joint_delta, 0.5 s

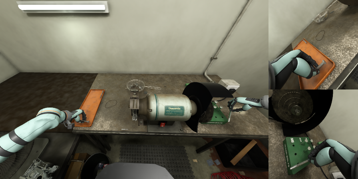R joints 3 68 20 87 117 -92 -13, 406 -536 127, 3 0 -100, 86 52 2, 0, tips 12 35 103, 17 41 104, 3 50 107. L joints -3 66 -9 127 67 -71 55, 370 328 31, -4 -9 -99, -99 11 3, 3, tips 13 -30 104, 18 -45 105, 3 -46 105. Torso joints 324. Base. Head 2 40. Camera 102 3 551, 73 2 -68, 3 -100 0

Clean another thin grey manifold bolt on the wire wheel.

Rt502510496i500495498m501493497 L512454478511459477598497t501493497i499505498m500502499 B500500500
